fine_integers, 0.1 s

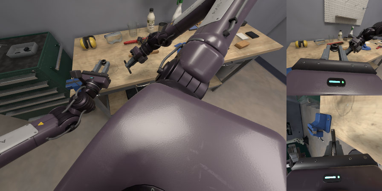R 385 -420 125, 55 57 -61, -22 -60 -77, 11. L 417 -284 235, 31 -95 0, -95 -31 0, 28. Camera 85 -62 562, 23 -43 -87, -88 -47 0
38545,-41988,12502,-22133,5767,-5590,1121,41712,-28407,23522,14368,-10478,14333,2757

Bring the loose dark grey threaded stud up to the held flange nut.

38381,-39103,13792,-21407,1165,-8910,28,41719,-28389,23535,14370,-10473,14331,93
